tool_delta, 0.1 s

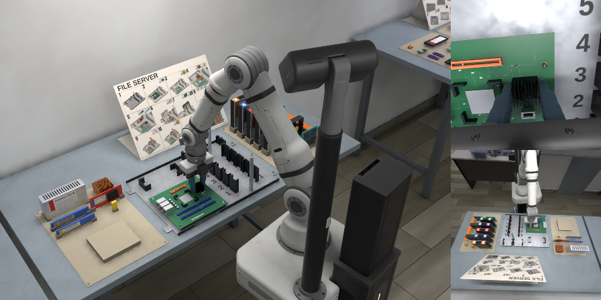R -113 1182 1392, 0 100 0, 78 0 62, 32. Base. Camera 1208, -1 59 80, 100 1 0

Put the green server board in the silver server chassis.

R500500500500500500515 B500500500
